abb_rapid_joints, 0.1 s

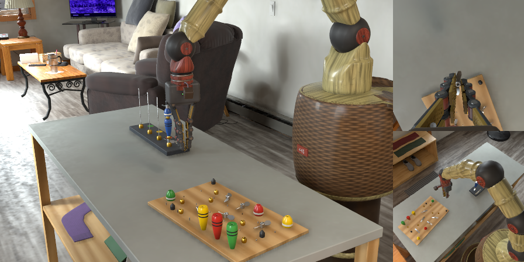R joints -3 27 25 87 1 41 100, 641 35 136, 0 1 -100, -99 13 0, 9. Torso joints 287. Base. Camera 1149 1339 628, -37 -88 -31, -92 39 -3
MoveAbsJ [-3.0,27.1,25.2,86.8,0.8,40.9,99.9], vmax, fine, tool0;
g_MoveTo 8.9;
Set_torso [287.5];
Set_base [0.0,0.0,0.0];

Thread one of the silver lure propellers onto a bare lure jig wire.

MoveAbsJ [1.6,25.2,24.8,87.7,0.0,42.1,93.4], vmax, fine, tool0;
g_MoveTo 0.0;
